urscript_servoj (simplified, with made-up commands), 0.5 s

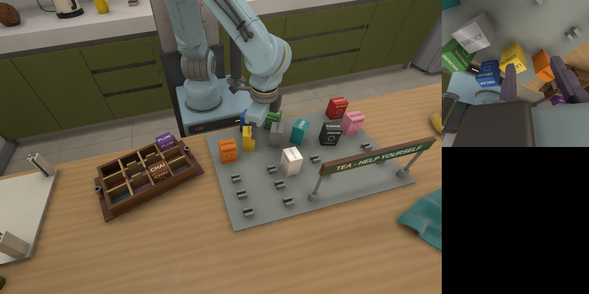R joints 26 22 52 119 -39 58 -25, 448 108 130, 0 0 -100, 76 -65 0, 46. Torso joints 429. Base. Camera 899 -95 555, -68 13 -72, 24 97 -6
servoj([0.4563, 0.3894, 0.9095, 2.0784, -0.6798, 1.0040, -0.4429])
rq_move(91)
set_torso([0.429])
set_base([0.000, 0.000, 0.0000])

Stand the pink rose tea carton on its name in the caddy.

servoj([0.1507, 0.5039, 0.9398, 1.9487, -0.8045, 1.1046, -0.4149])
set_base([0.000, 0.000, -0.0001])
